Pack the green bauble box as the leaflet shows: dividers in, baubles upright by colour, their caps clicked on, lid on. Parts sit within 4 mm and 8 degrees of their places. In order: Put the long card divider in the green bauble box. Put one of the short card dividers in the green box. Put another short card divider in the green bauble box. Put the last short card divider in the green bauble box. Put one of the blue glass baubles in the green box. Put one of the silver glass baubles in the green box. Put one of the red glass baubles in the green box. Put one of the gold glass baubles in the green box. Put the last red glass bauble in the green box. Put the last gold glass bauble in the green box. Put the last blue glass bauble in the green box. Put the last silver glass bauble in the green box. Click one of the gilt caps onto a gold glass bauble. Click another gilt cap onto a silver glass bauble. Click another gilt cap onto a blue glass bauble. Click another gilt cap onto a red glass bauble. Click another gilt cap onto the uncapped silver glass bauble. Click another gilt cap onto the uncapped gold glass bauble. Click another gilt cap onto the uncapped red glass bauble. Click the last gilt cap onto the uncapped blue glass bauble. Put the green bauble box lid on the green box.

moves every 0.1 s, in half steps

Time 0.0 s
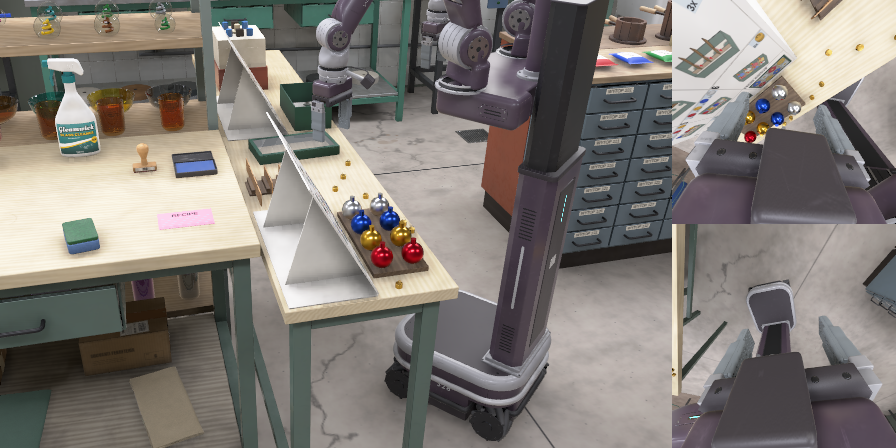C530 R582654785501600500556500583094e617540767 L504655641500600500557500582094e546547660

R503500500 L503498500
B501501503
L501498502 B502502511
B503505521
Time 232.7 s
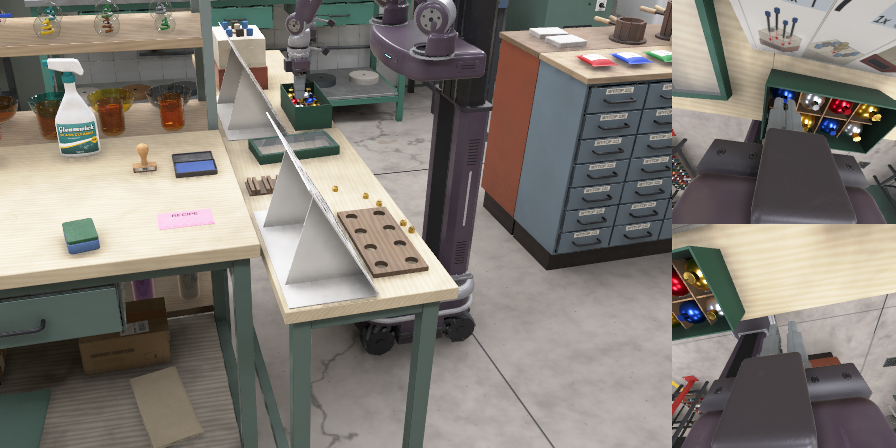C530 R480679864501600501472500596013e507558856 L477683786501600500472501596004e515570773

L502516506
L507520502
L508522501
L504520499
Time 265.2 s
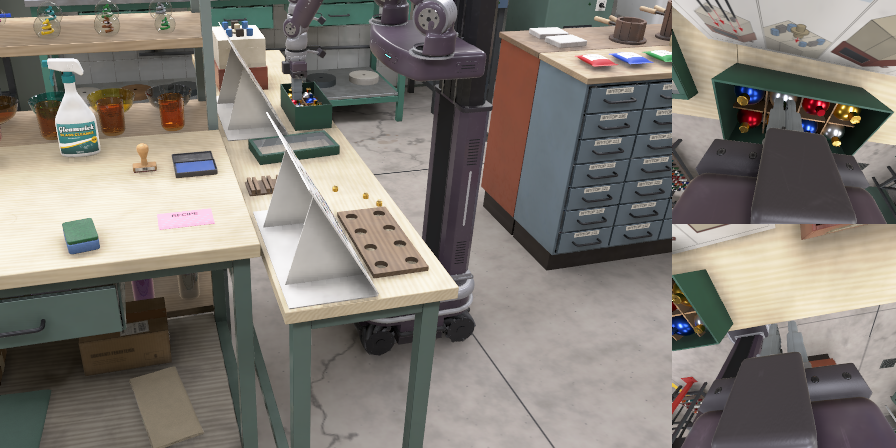C530 R472679873501600501472500596013e503560860 L474689801501600499472501596004e513578782

L502498499
hold
hold
L502502499
L502504499
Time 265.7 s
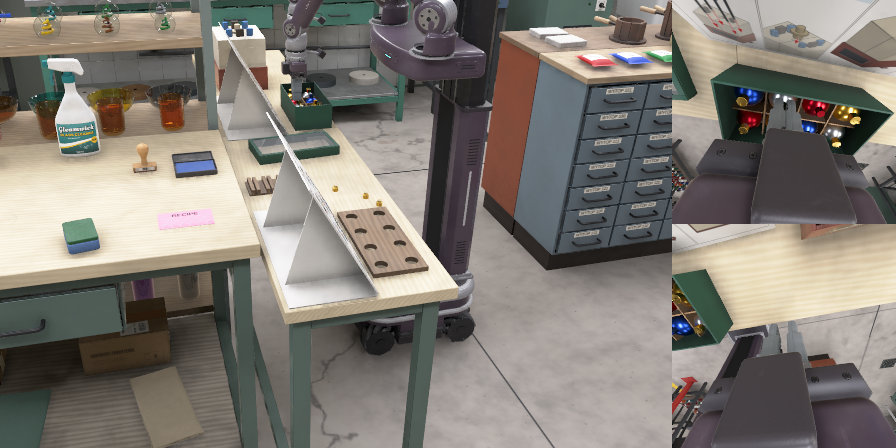C530 R472679873501600501472500596013e503560860 L474690801501600499472501596004e513579782

L502508499
L503510497
L503514497
L503518497
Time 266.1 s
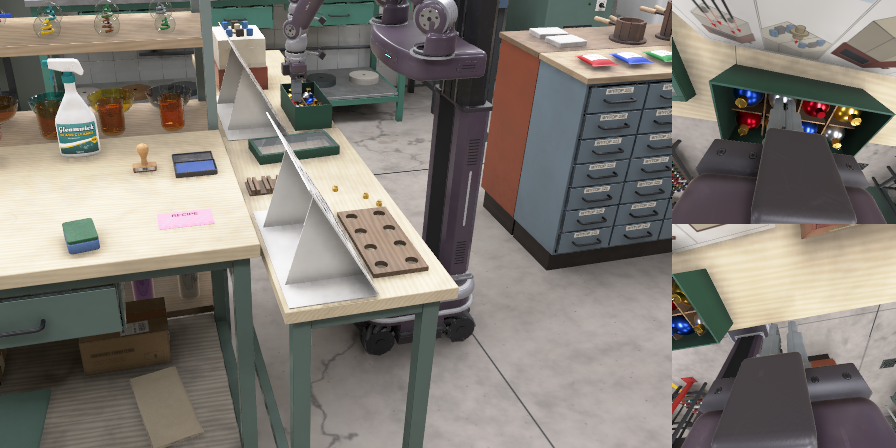C530 R472679873500600501472500596013e503560860 L474690801501600500472501596004e512579782

hold
hold
L503508497
L503502497500500500510
L503500497500500500509
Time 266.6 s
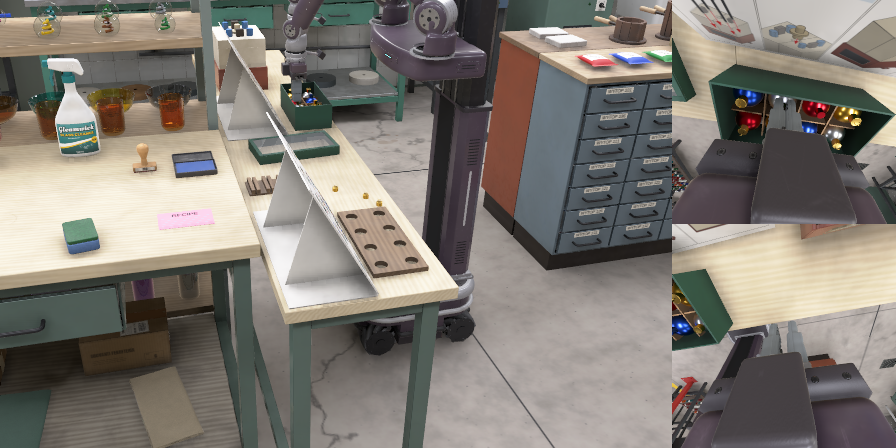C530 R472680873501600501472500596013e503561860 L474690801501600499473501596006e513579782

hold
hold
hold
hold
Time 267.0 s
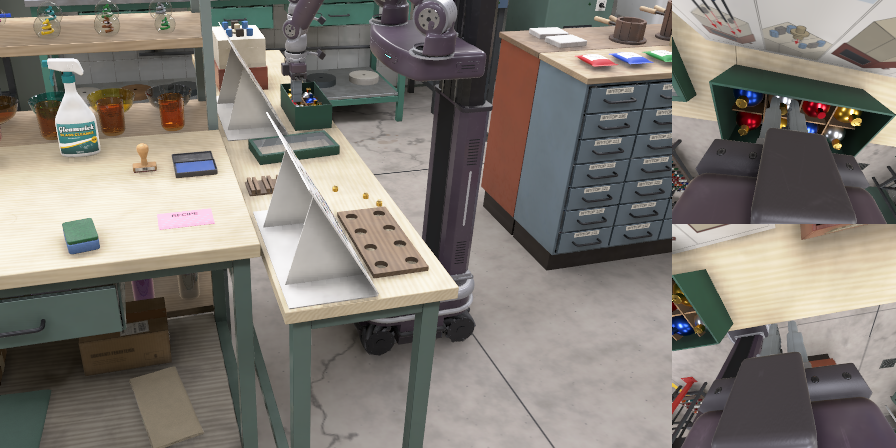C530 R472679873501600501472500596013e503560860 L474690801501600499472501596014e513579782

hold
L502486499
L503470495
L510452478
